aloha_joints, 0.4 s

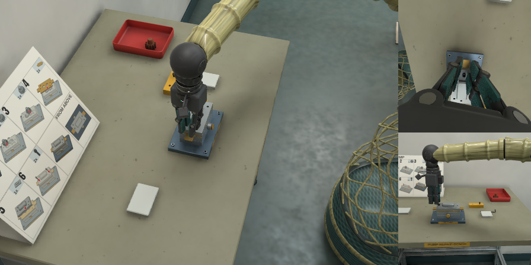R joints 112 3 66 61 120 83 -7, 881 142 111, 0 0 -100, 85 -53 0, 18. Torso joints 504. Camera 931 1039 1132, -6 -65 -76, -100 8 0
[1.958, 0.046, 1.159, 1.062, 2.100, 1.448, -0.117, 0.16, 0.504]

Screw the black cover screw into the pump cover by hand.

[1.933, 0.058, 1.197, 1.074, 2.055, 1.458, -0.446, 0.16, 0.504]
